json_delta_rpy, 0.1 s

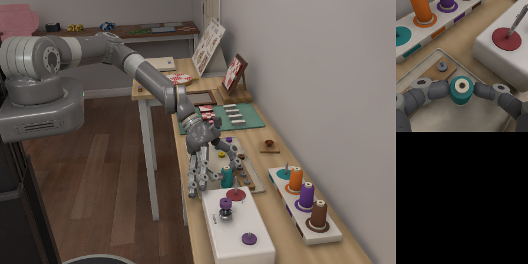R 543 -193 902, 38 -63 -68, -85 -52 0, 32, tips 0 -29 158, 30 125 157, 0 26 161, -30 124 157. Base. Camera 240 -997 1485, 23 86 -46, 96 -28 -4

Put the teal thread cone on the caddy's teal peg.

{"arm": {"grip": 0.19, "thumb": {"thumb_x": 0.0, "thumb_y": -3.9, "thumb_z": -1.0}, "middle": {"middle_x": 0.0, "middle_y": 2.9, "middle_z": -0.4}}}
